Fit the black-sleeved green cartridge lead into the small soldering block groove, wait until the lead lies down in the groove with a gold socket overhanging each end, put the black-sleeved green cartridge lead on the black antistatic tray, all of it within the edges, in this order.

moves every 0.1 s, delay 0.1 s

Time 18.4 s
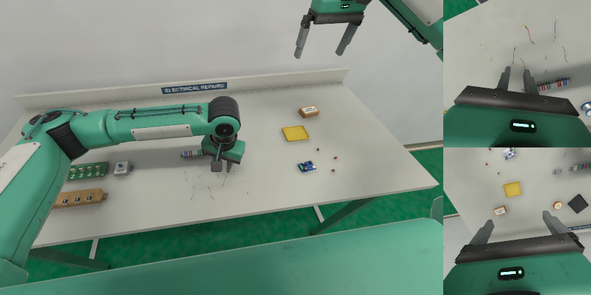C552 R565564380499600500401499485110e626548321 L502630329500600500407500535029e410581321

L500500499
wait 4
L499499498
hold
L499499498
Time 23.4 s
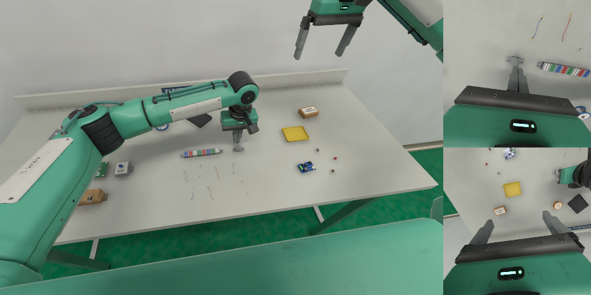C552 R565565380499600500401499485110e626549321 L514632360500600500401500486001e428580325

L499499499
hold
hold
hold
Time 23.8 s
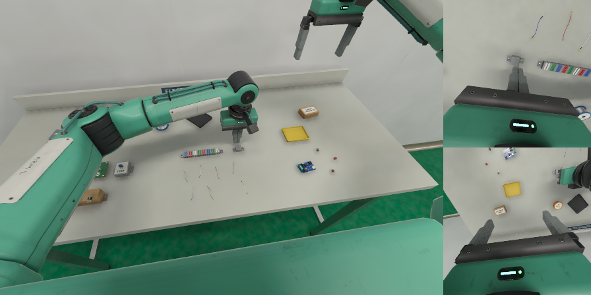C552 R565565380499600500401499485110e626549321 L514632360500600500401500487001e428580325

hold
hold
hold
hold
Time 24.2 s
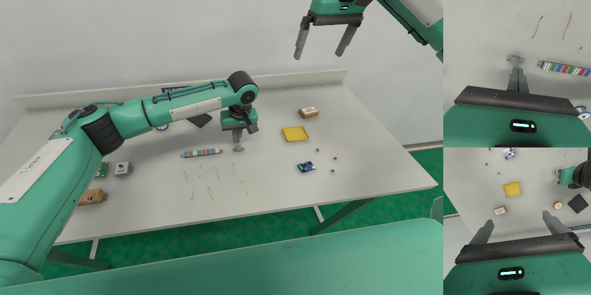C552 R565565380499600500401499485110e626549321 L514632360500600500401500487001e428580325

hold
hold
hold
hold
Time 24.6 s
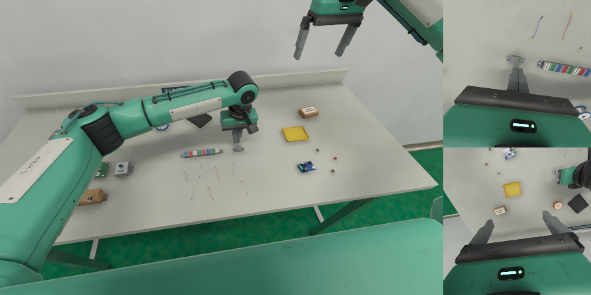C552 R565565380499600500401499485110e626549321 L514632360500600500401500487001e428580325

hold
L502502497
L504504496
L504505496
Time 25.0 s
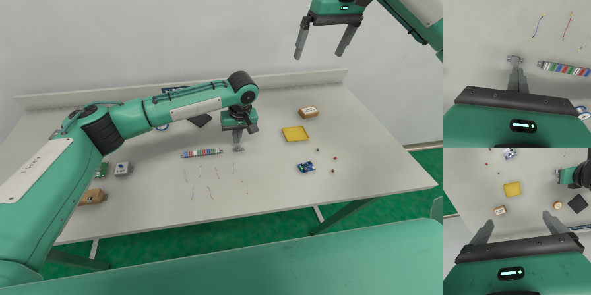C552 R565565380499600500401499485110e626549321 L515633359500600500401500487001e429581325

L502505497
L500505498502499500500
L499504499505499500500
L499502500509500501500
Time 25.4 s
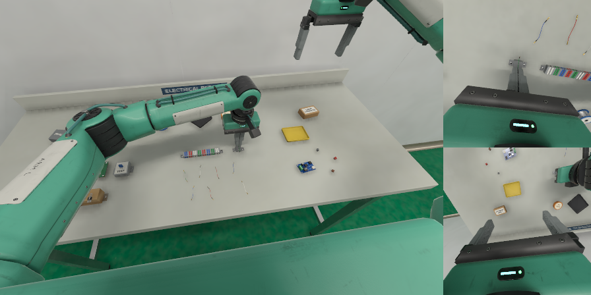C552 R565565380499600500401499485110e626549321 L516635359500600502401500486001e428582325

L499501501513500502500
L499501501514500502500
L499502500513500502500e498495501
L499500499508500501500
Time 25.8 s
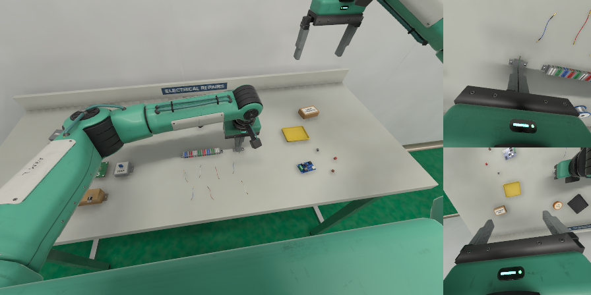C552 R565565380499600500401499485110e626549321 L516637359497598520401500486001e427581325

L499499499
hold
hold
hold
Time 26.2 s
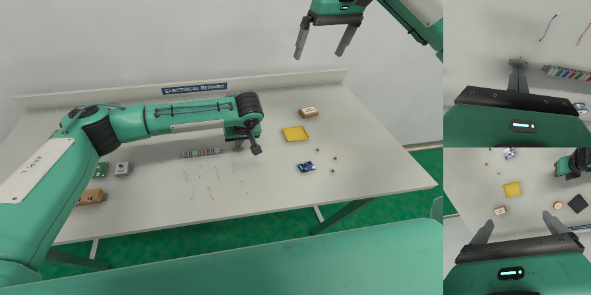C552 R565565380499600500401499485110e626549321 L515637359497597525401500486001e427580325

hold
L499499499500500500510
L499499499500500500506
L499499499499500500500
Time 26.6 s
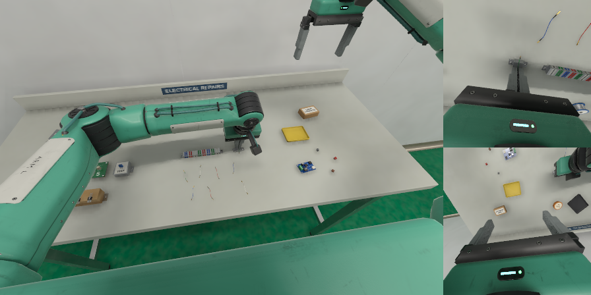C552 R565565380499600500401499485110e626549321 L515637359497597524401500486009e427580325

L500500499493500499500
L500500499486500498500
L499500499483500497500
L499501498485500497515
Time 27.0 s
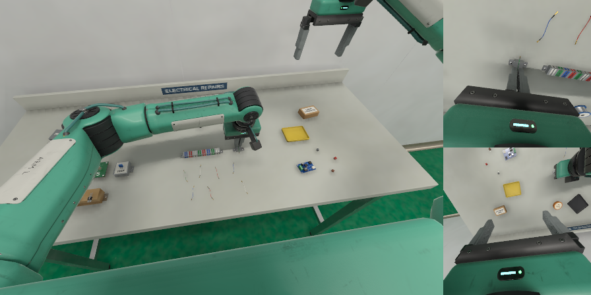C552 R565565380499600500401499485110e626549321 L515637360499600508401500486003e428582325

L500500498491500498500
hold
hold
L499498499501500500504
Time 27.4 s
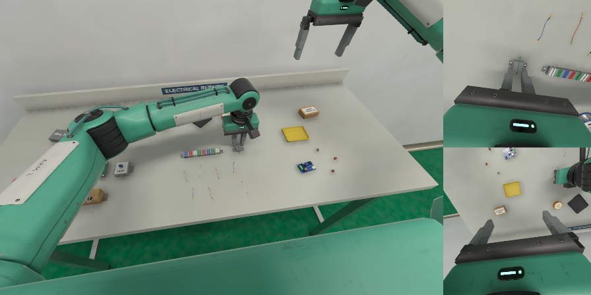C552 R565565380499600500401499485110e627549321 L516637359500600500401500486018e429583324

L498495499
L498492500500500500504
L499488502
L499487504
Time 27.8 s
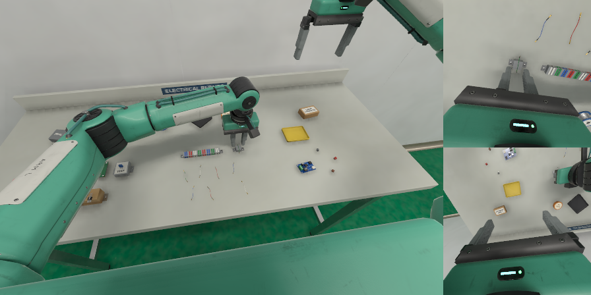C552 R565564380499600500401499485110e626549321 L515635360500600500401500486026e429581325

L498491505
L498497504
L499499502
hold
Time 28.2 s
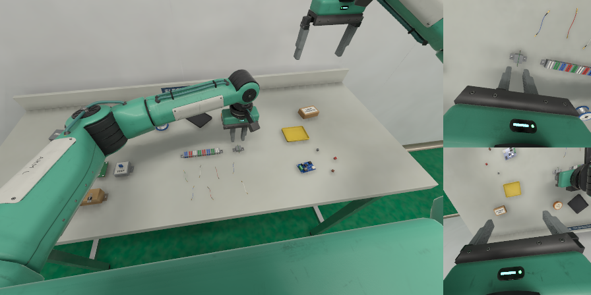C552 R565565380499600500401499485110e626549321 L515632362500600500401500486026e430580325

hold
hold
hold
hold
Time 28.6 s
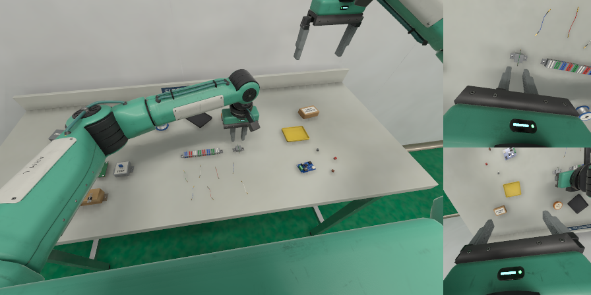C552 R565565380499600500401499485110e626549321 L515632362500600500401500486026e430580325

hold
hold
hold
hold
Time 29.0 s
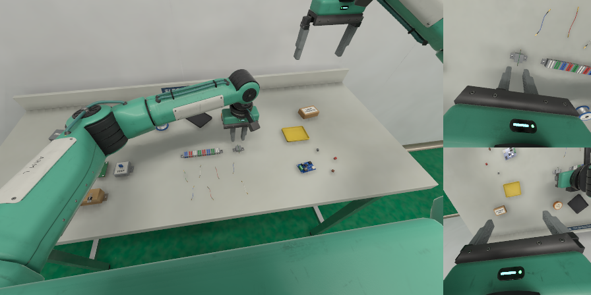C552 R565565380499600500401499485110e626549321 L515632362500600500401500486026e430580325

hold
hold
hold
hold
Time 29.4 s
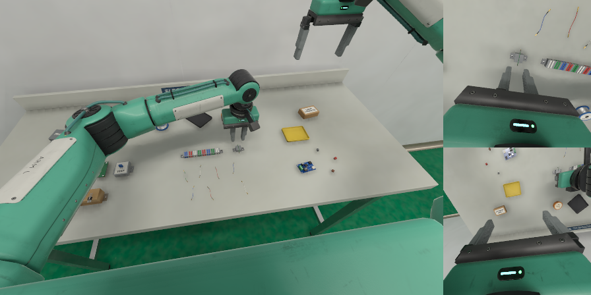C552 R565565380499600500401499485110e626549321 L515632362500600500401500486026e430580325

hold
hold
hold
hold
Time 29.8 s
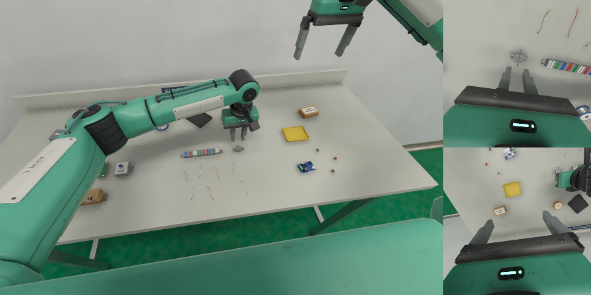C552 R565565380499600500401499485110e626549321 L515632362500600500401500486026e430580325

hold
L499503499500500500496
L499508499500500500492
L500511498
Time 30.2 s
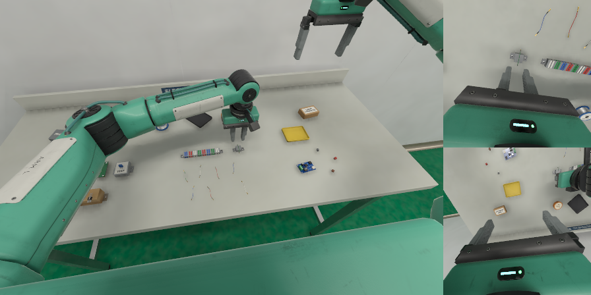C552 R565565380499600500401499485110e626549321 L515634362500600500401500486018e430581325

L500511498e503503500
L499509498
L499506499
L499503499
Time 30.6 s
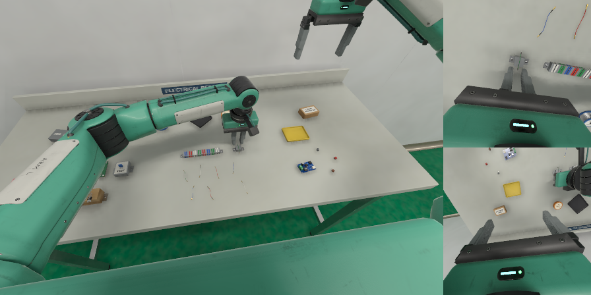C552 R565564380499600500401499485110e626549321 L515638362500600500401500486018e430582325

hold
hold
L499499499500500500482
hold
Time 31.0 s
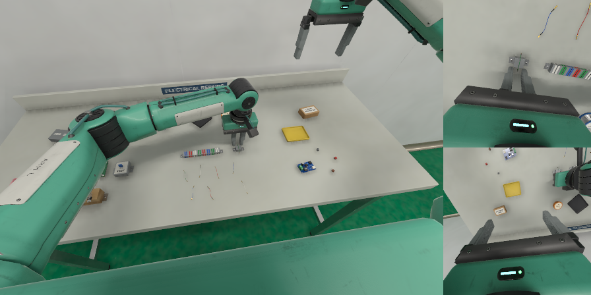C552 R565564380499600500401499485110e626549321 L515639362500600500401500486016e430582325

hold
hold
L500498498
L500494498
L499489499
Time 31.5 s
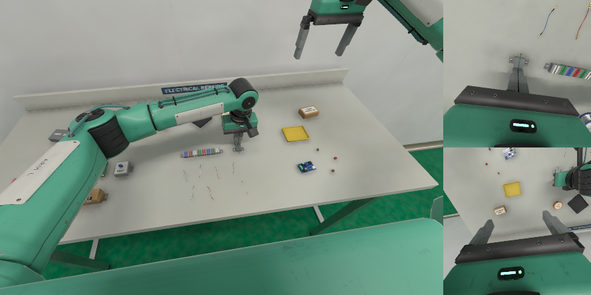C552 R565564380499600500401499485110e626549321 L515639362500600500401500486000e430582325

L498481500
L496475502
L487474509502500500500
L477478518503500500500
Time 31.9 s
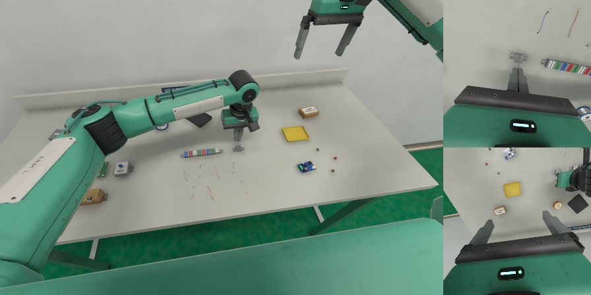C552 R565564380499600500401499485110e626549321 L514630363500600500401500486000e428578325

L470488525504500501500
L467497528505500501500
L467501529507500501500e481493498
L467501529508500501500
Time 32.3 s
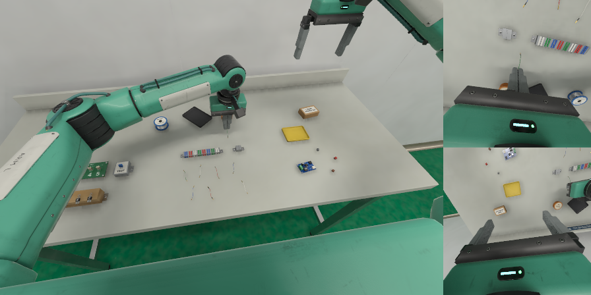C552 R565564380499600500401499485110e626549321 L502626374499600507401500486000e420574325

L467501529508500501500
L468501528508500501500
L470500526508500501500
L473500523507500501500
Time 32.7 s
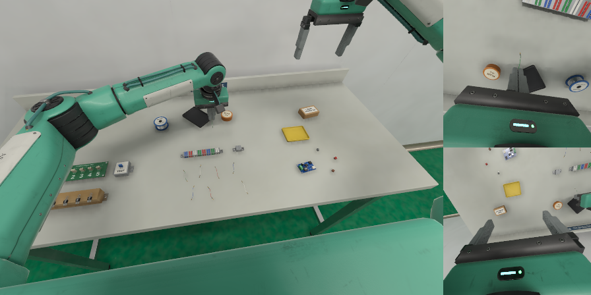C552 R565564380499600500401499485110e627549321 L488627387498598518401500486000e412573323

L478500519507500501500
L483500515506500501500
L488499510505500501500
L492499506
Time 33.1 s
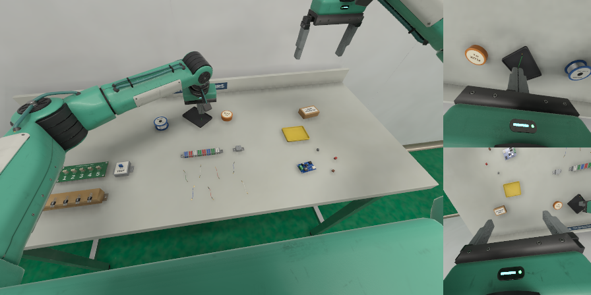C552 R565564380499600500401499485110e627549321 L480628395496596527401500486000e408573322

L495499502502500500500
hold
hold
hold
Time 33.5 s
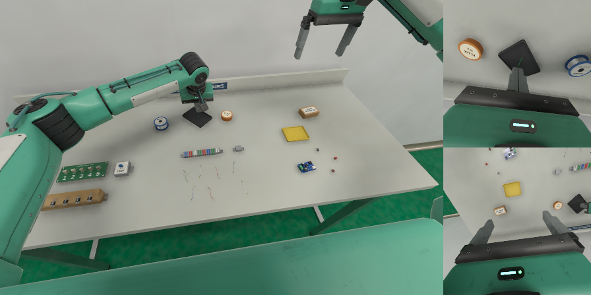C552 R565564380499600500401499485110e627549321 L478628397496595530401500486000e408573322

hold
hold
hold
hold
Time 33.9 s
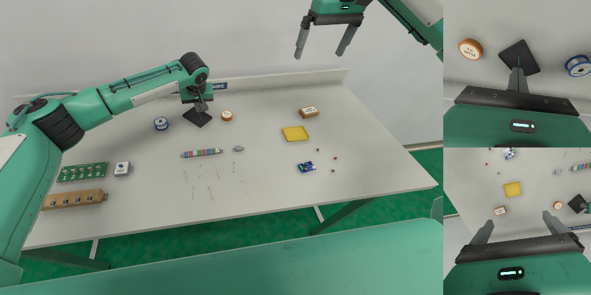C552 R565564380499600500401499485110e627549321 L478628397496595530401500486000e408573322

hold
hold
L497499501
L495499505
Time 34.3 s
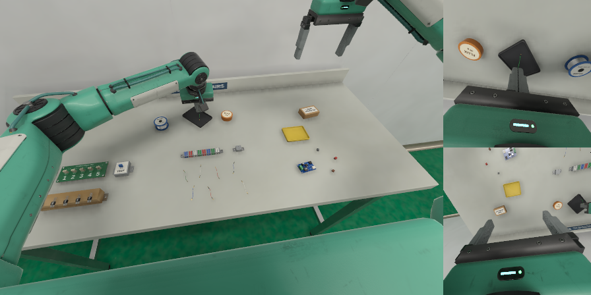C552 R565564380499600500401499485110e627549321 L478628397496595530401500486000e408573322

L492499508e502497501
L492499510
L492499508
L495499504
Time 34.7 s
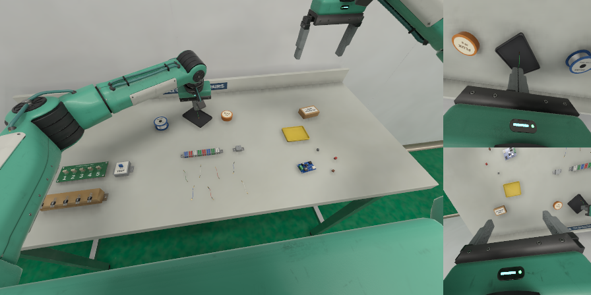C552 R565564380499600500401499485110e627549321 L475628401496595530401500486000e408572322

L497499501
L499499500
hold
hold
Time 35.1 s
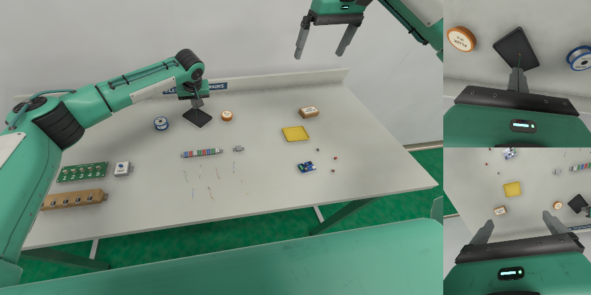C552 R565564380499600500401499485110e627549321 L474628402496595530401500486000e408572322

hold
hold
L499500499
L499504500
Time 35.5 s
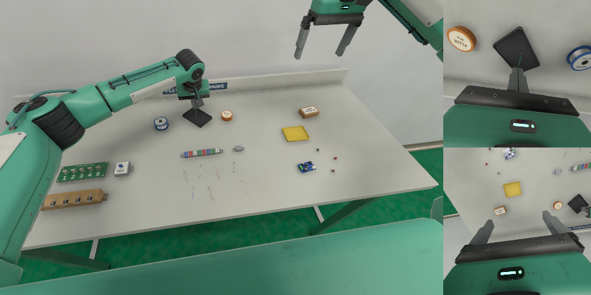C552 R565564380499600500401499485110e627549321 L474628402496595530401500486000e408573322

L499509501
L499513503
L499515503
L499513503
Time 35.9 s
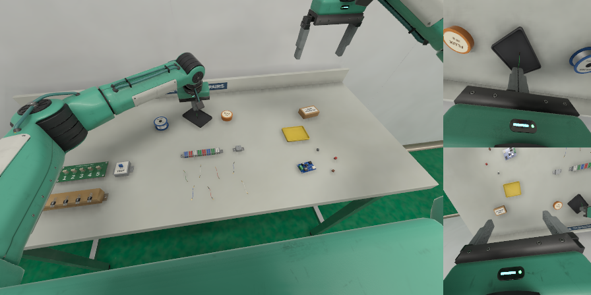C552 R565564380499600500401499485110e627549321 L474633403496595530401500486000e410575322

L499510502
L499507502
L499505501
L499502500
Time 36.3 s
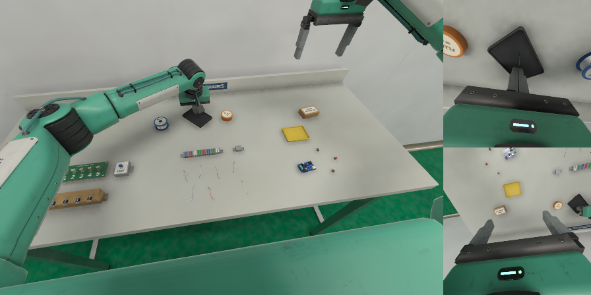C552 R565564380499600500401499485110e627549321 L474637405496595530401500486000e411577322

hold
hold
L499499498500500500516
hold
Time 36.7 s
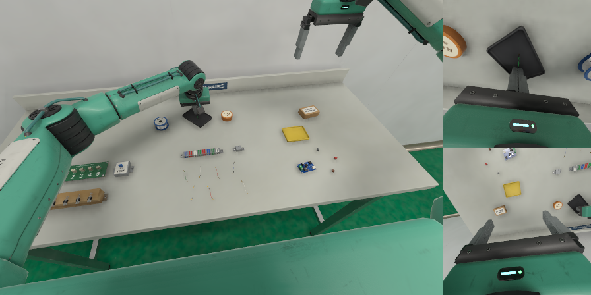C552 R565564380499600500401499485110e627549321 L474638405496595530401500486008e411578322

hold
hold
L499498499
L499494499
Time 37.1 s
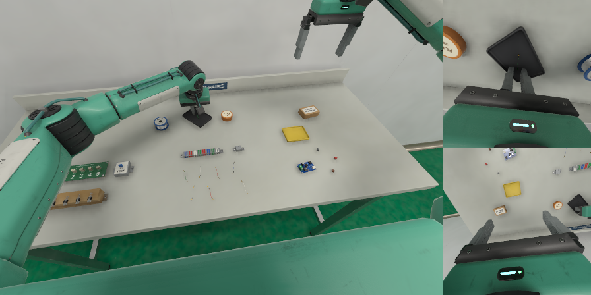C552 R565564380499600500401499485110e627549321 L474638405496595530401500486016e411578322

L499487499
L500477497e499487502
L500469495500500500508
L500468494
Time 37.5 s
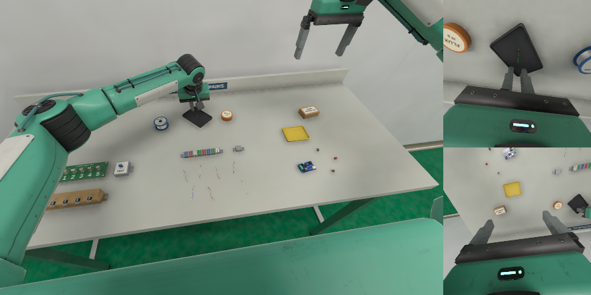C552 R565564380499600500401499485110e627549321 L474629404496595530401500486022e410573323

L500473494500500500508
L500481495
L499488496
L500494497
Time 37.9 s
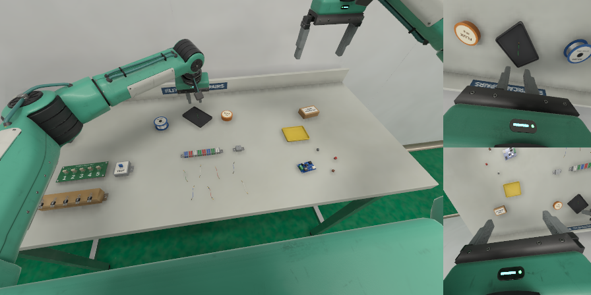C552 R565564380499600500401499485110e627549321 L474621403496595530401500486030e408569323

hold
L499499499
hold
hold
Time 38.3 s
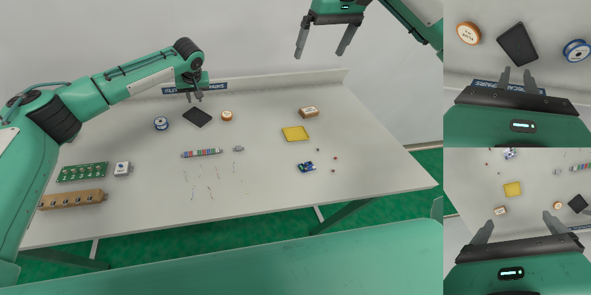C552 R565564380499600500401499485110e627549321 L474620402496595530401500486030e408569323

hold
hold
hold
hold
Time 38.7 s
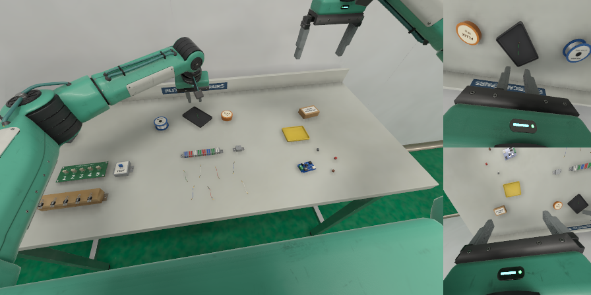C552 R565564380499600500401499485110e627549321 L474620402496595530401500486030e408569323

hold
hold
hold
hold
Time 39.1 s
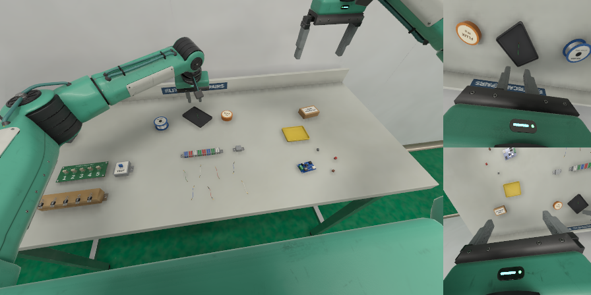C552 R565564380499600500401499485110e627549321 L474620402496595530401500486030e408569323

hold
hold
hold
hold
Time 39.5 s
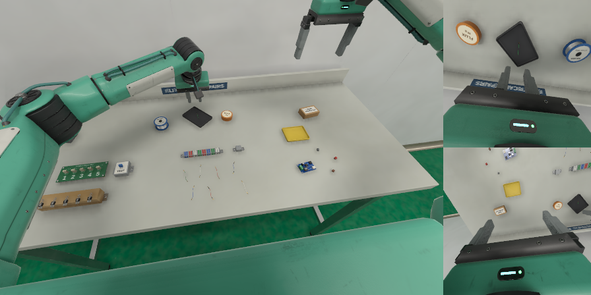C552 R565564380499600500401499485110e627549321 L474620402496595530401500486030e408569323

done
